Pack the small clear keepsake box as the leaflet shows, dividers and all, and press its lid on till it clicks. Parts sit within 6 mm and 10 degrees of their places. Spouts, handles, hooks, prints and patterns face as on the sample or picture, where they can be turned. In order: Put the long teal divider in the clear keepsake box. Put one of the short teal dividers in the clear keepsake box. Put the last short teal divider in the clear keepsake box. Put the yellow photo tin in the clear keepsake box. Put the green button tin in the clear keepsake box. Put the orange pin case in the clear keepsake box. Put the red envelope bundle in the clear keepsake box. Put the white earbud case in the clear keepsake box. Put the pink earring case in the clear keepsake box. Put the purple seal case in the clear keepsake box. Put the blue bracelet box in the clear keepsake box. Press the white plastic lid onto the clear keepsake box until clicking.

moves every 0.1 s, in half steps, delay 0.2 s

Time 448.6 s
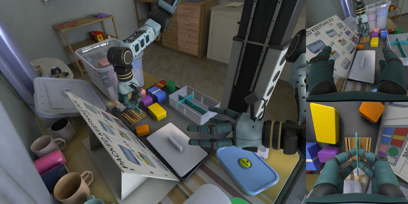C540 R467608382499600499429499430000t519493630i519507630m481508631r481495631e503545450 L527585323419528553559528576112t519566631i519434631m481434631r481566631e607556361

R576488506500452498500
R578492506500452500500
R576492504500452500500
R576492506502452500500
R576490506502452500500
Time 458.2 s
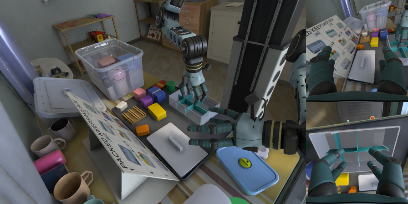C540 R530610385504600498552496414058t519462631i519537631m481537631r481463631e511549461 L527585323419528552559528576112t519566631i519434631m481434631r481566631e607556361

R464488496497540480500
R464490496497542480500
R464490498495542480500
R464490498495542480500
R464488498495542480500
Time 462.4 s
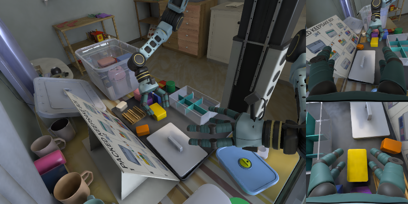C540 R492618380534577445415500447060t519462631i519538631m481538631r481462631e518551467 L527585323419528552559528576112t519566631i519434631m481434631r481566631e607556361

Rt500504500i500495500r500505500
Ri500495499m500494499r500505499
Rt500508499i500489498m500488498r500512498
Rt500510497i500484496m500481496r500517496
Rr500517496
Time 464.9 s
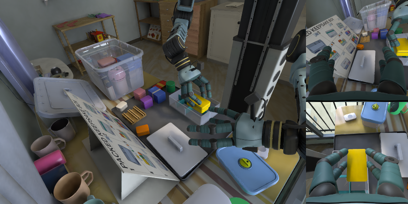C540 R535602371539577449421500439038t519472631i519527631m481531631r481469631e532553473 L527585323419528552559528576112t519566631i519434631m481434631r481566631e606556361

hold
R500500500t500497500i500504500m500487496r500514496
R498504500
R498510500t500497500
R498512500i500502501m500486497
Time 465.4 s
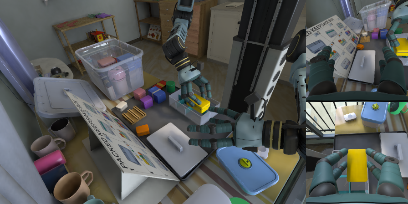C540 R535602371539577449421500439042t519471631i519529631m481531631r481469631e531553473 L527585323419528552559528576112t519566631i519434631m481434631r481566631e607556361

R500516498
R500516494
R502516494502500500500
R500514496r500514497
R502512500
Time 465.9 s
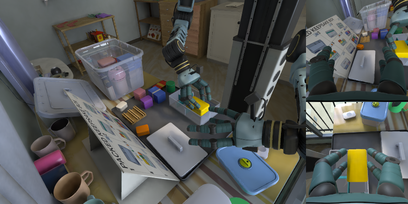C540 R535606370539577449421500439046t519469631i519531631m481531631r481469631e531553471 L527585323419528552559528576112t519566631i519434631m481434631r481566631e607556361

R502510502
R502508502r500513498
Rm500485498
hold
hold
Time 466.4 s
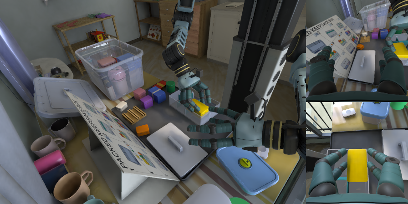C540 R535608370540577450421500439046t519469631i519531631m481531631r481469631e532554470 L527585323419528552559528576112t519566631i519434631m481434631r481566631e607556361

hold
Rt500494500i500506499m500492498r500508498
Rt500486500i500513500m500502500r500499500
Rm500504500r500496500
Ri500509500m500507500r500494500
Rm500508500r500493500
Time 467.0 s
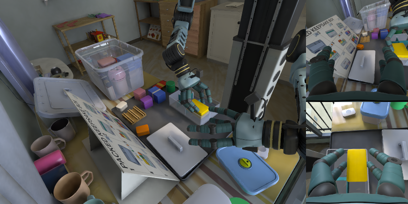C540 R535608370539577450421500439066t519458631i519540631m481533631r481467631e532554470 L527585323419528552559528576112t519566631i519434631m481434631r481566631e607556361

Rm500509500r500491500
Rm500508500
Rr500495500
Rr500497500
hold
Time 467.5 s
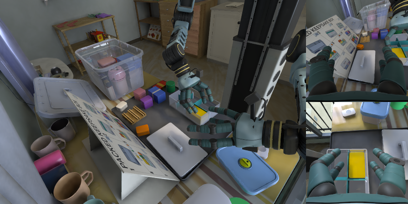C540 R535608370539577450421500439072t519455631i519544631m481543631r481457631e532554470 L527585323419528552559528576112t519566631i519434631m481434631r481566631e607556361

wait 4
R500482502t500505500i500495500m500496500r500504500
R498468508
R484468537498504500500t500505500m500496500r500504500
R470482574498508500500t500504500i500496500m500495500r500504500e502474570
R456496605500512500500i500496500r500504500
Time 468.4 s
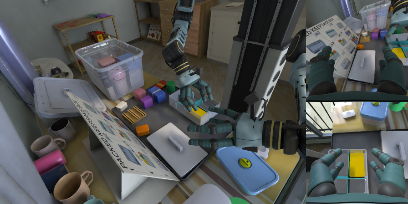C540 R534604371539577449421500439064t519460631i519540631m481541631r481459631e531553473 L527585323419527552559528576112t519566631i519434631m481434631r481566631e607556361

R451502619500512500500t500507499i500490499m500490499r500510499
R447504623500514500500t500502500i500497500m500497500r500503500
R445506623500514500500t500499500i500501500m500501500r500499500
R447506621500514500500m500503500r500497500
R447506621500512500500t500498500e500424580
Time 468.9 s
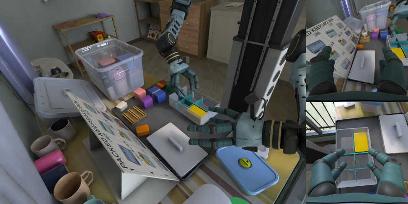C540 R522604397534577445415500448055t519464631i519535631m481536631r481464631e531541494 L527585323419527553559528576112t519566631i519434631m481434631r481566631e606557361

R449504619500512500500
R452504615500512500500
R461504594500510500500
R470504570500508502500
R482504539
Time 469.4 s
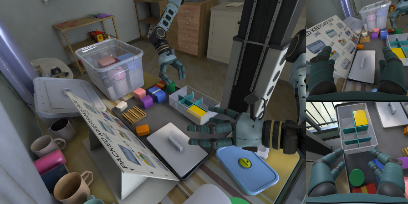C540 R513605419530576442411500455058t519463631i519537631m481537631r481463631e532526508 L527585324419528553559528576112t519566631i519434631m481434631r481566631e606557361

hold
R500500504
hold
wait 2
R502510500
R502522498
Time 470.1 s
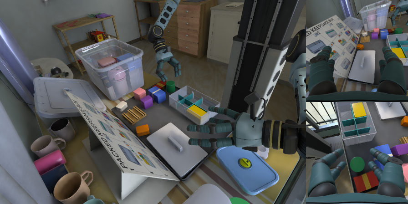C540 R511606424528576442410500456058t519463631i519537631m481537631r481463631e532523510 L527585324419528552559528576112t519566631i519434631m481434631r481566631e606557361

R502536498
R502540498
R502536500
R502528500502500500500
R500516500
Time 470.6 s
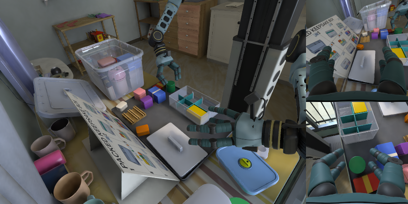C540 R511612424528576442410500456058t519463631i519537631m481537631r481463631e533528507 L527585324419528552559528576112t519566631i519434631m481434631r481566631e606557361

hold
hold
hold
Rt500506500i500494500m500494500r500506500
Rt500502500i500498500m500498500r500502500
Rt500505499i500492499m500492499r500508499
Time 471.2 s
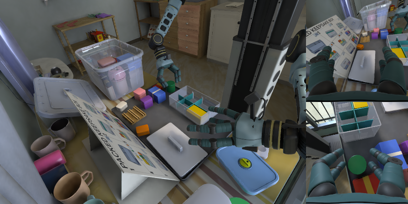C540 R511614424528577442410500456057t519463631i519536631m481536631r481464631e533529506 L527585324419528552559528576112t519566631i519434631m481434631r481566631e606557361

Rt500505500i500495500m500495500r500505500
Ri500495500m500495500r500505500
Rt500504500i500496500m500496500r500504500
Rt500500501i500499500m500499500r500501500
Rt500504500i500493499m500493499r500507499
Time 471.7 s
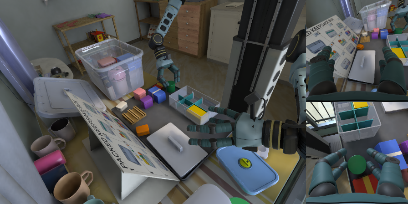C540 R510614424528577442410500456042t519471631i519529631m481531631r481470631e533529506 L527585324419528552559528576112t519566631i519434631m481434631r481566631e606557361

Rt500507498i500488497m500486497r500514497
R502500500t500510497i500484496m500482496r500518496
Ri500488497m500483496r500517496
Rt500497501i500507502m500497500r500503500
R502496500t500494502m500496500r500503500
R502482500r500504500
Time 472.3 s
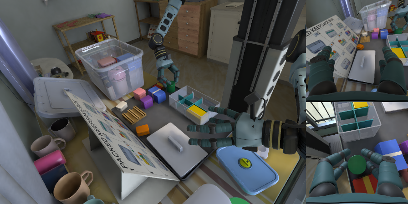C540 R511614424528577442410500456018t519480628i519514628m481529631r481471631e533529506 L527585324419528552559528576112t519566631i519434631m481434631r481566631e606557361

R502462500m500494500r500505500
R502428498500502500500m500493500r500507500
R506406492500506500500
R512412471500518500500m500492499r500508499
R521436449500532498500r500509498
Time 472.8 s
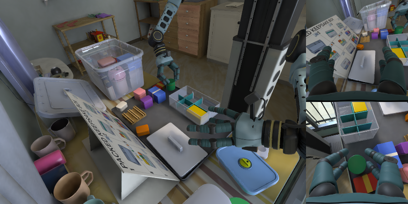C540 R510607424528577442410500457036t519474631i519526631m481530632r481470632e532523510 L527585324419528552559528576112t519566631i519434631m481434631r481566631e606557361

R524464433498544498500m500491498
R526480428498548500500m500490498r500510498
R524486427498550500500r500510498
R526490426498550500500m500489497
R526490424500550500500m500488497r500511497
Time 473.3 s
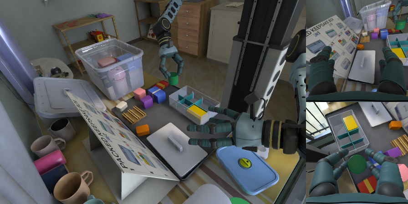C540 R514596411510577437401501485036t519474631i519526631m481530632r481471632e542526509 L527585324419528552559528576112t519566631i519434631m481434631r481566631e606557361

R526490426500550500500r500512497
R524490427500550502500m500488497
R524492427500550502500m500487497r500513497
R524494427500550502500m500486496
R522500431500546500500r500514496
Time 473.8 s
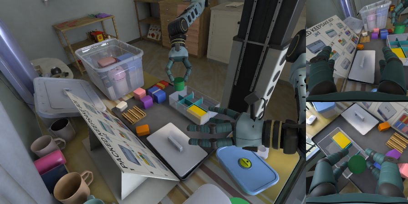C540 R518595396489577437402501519036t519474631i519526631m481529632r481471632e569537491 L527585324419528552559528576112t519566631i519434631m481434631r481566631e606557361

R517514447500536500500
R512526465500522500500m500485496r500515496
R507524486500510500500r500516496
Rm500484496
Rr500517496
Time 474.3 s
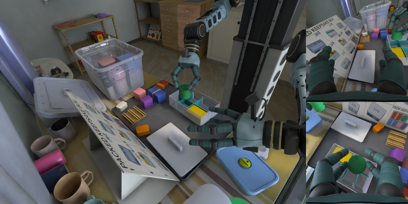C540 R522598384471577443411500545036t519474631i519526631m481529631r481471631e585537473 L527585323419527552559528576112t519566631i519434631m481434631r481566631e606557361

Rm500483496
Rm500483495r500518495
R500500502t500497500i500504500m500486496r500515496
R498504502502502500500
R498510502
R498514502r500514496
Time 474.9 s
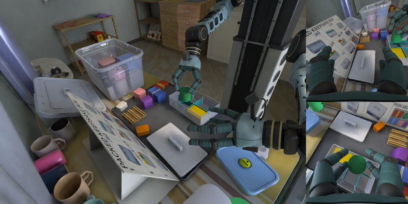C540 R522598384471577443411500545040t519472631i519528631m481529631r481471631e585537472 L527585323419528552559528576112t519566631i519434631m481434631r481566631e606557361

R500516500502500502500
R498516498
R496518498
R496526498
R498534500
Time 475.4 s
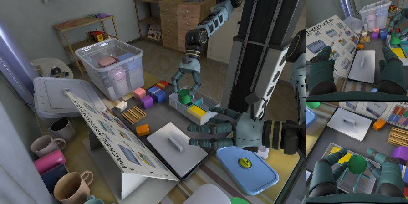C540 R521602384470577444411499546043t519471631i519530631m481529631r481471631e584538471 L527585323419528552559528576112t519566631i519434631m481434631r481566631e606557361

R500542502r500513497
R500546502
R502542502m500486496
R500532502
R500518502
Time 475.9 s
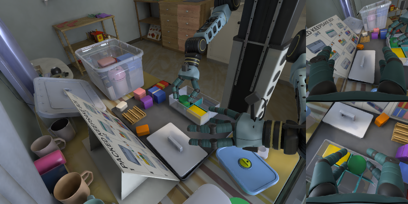C540 R521611384470577444411499546043t519471631i519530631m481529631r481471631e582541470 L527585323419528552559528576112t519566631i519434631m481434631r481566631e606557361

Rm500487497
hold
hold
hold
hold
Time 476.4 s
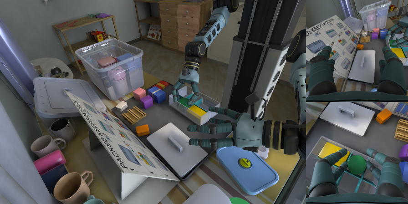C540 R521613384470577444411499546043t519471631i519530631m481529631r481470631e581542470 L527585323419527552559528576112t519566631i519434631m481434631r481566631e606557361

Rr500513498
Rm500488498
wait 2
R500502502
Rt500492500i500507500m500496499r500505498
Rm500498499r500503498
Rm500499500r500502499
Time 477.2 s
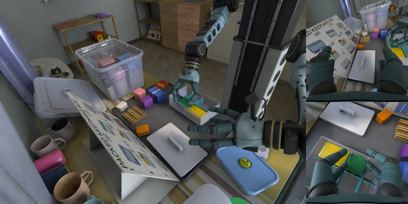C540 R521613384470577444411499546043t519471631i519530631m481529631r481470631e581542470 L527585323419527552559528576112t519566631i519434631m481434631r481566631e606557361

Rm500499500r500501499
Ri500502500m500501500r500499500
Rm500502500r500498500
Rm500503500r500498500
Rm500504500r500497500
Rm500505500r500495500
Rr500495500
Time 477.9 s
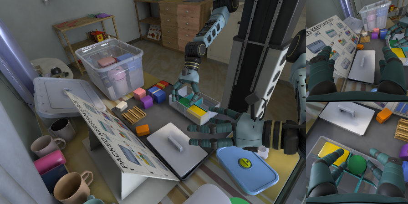C540 R521614384470577444411499546058t519463631i519537631m481533631r481468630e581542470 L527585323419528552559528576112t519566631i519434631m481434631r481566631e606557361

Rr500496501
Rr500496501
Rr500496501
hold
Rr500495500
Rr500495500
Rr500494500
Rr500494501
hold
Rr500494501
hold
R502500500r500494500
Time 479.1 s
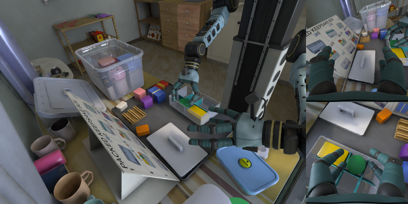C540 R521613384470577444411499546058t519463631i519537631m481537631r481464631e581542470 L527585323419528552559528576112t519566631i519434631m481434631r481566631e606557361

Rr500493500
hold
R502490500r500494500
R500472500
R492452494500496500500
R473436483498488500500r500502500
R446444465498476500500r500504499
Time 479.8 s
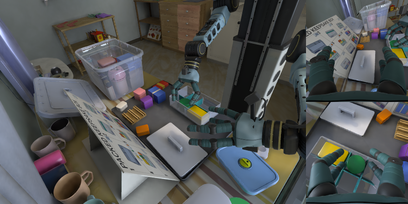C540 R521611384470577444411499546058t519463631i519537631m481537631r481459631e582541470 L527585323419528552559528576112t519566631i519434631m481434631r481566631e606557361

R421474448496464498500
R402502437496456498500r500503500
R394518432496452500500
R390522430498452500500
R392522430498452500500
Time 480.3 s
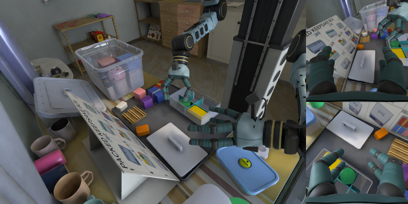C540 R505605373486576437402500522058t519463631i519537631m481537631r481463631e558553468 L527585323419528552559528576112t519566631i519434631m481434631r481566631e607557361

R392522432498452500500
R392522434496452500500
R405518441496458500500
R425512454496468500500
R452506469498480500500
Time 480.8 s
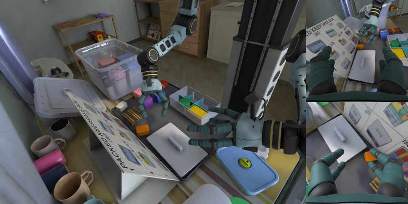C540 R485610359507576435401500490058t519463631i519537631m481537631r481463631e524555454 L527585323419528552559528576112t519566631i519434631m481434631r481566631e607557361

R477502485
hold
hold
hold
R500500500
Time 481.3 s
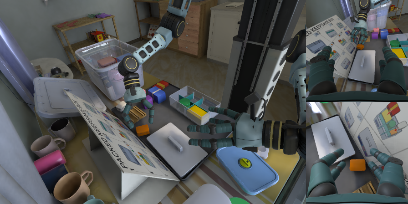C540 R477611354515575435402501478058t519463631i519537631m481537631r481463631e517552447 L527585323419528552559528576112t519566631i519434631m481434631r481566631e607557361

hold
hold
R502510502
R502522502500498500500
R500534502
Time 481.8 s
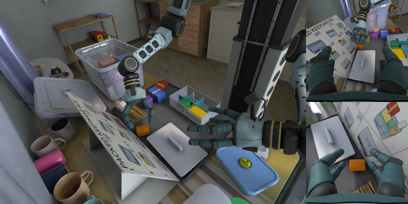C540 R477612354515575435402500478058t519463631i519537631m481537631r481463631e517552447 L527585323419528552559528576112t519566631i519434631m481434631r481566631e607557361

R500538500
R500536500500500502500
R502528502
R502516502
hold
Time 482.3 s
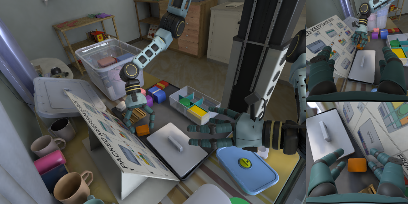C540 R477619354515575435403500477058t519463631i519537631m481537631r481463631e516552443 L527585323419528552559528576112t519566631i519434631m481434631r481566631e607557361

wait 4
R500498500
hold
hold
hold
Rt500505500i500495500m500495500r500505500
hold
Rt500505500i500495500m500495500r500505500
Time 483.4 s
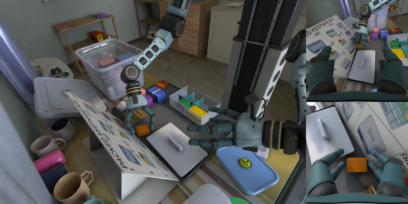C540 R477620354515575436403500477058t519463631i519537631m481537631r481463631e516552443 L527585323419528552559528576112t519566631i519434631m481434631r481566631e607557361

Rt500505500i500495500m500495500r500505500
Rt500505500i500495500m500495500r500505500
Rt500501500i500497500m500497500r500503499
Rt500503500i500493499m500492499r500509499
Rt500506498i500488497m500486497r500515496
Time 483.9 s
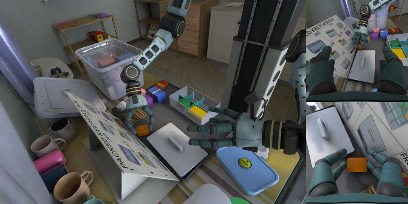C540 R477620354515575435403500477043t519471631i519530631m481532631r481468631e516552443 L527585323419528552559528576112t519566631i519434631m481434631r481566631e607557361

Rt500509498i500486496m500483496r500518496
Rt500506498i500490497r500517496
R502494500t500496502i500507502m500496500r500503500
R502480502
R504464504m500495500r500504500
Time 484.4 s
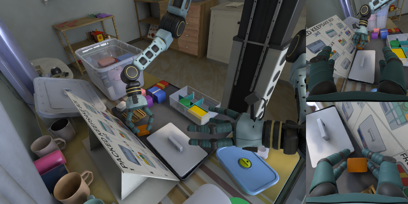C540 R477620354515575435403500477024t519478629i519518628m481531631r481469631e516552443 L527585323419528552559528576112t519566631i519434631m481434631r481566631e607557361

R519446521500494500500m500494500r500506500
R542438542500488500500m500493500
R570444566500478500500m500492500r500507500
R587456583500474500500m500492499r500508499
R597466593500470498500m500491499r500509499
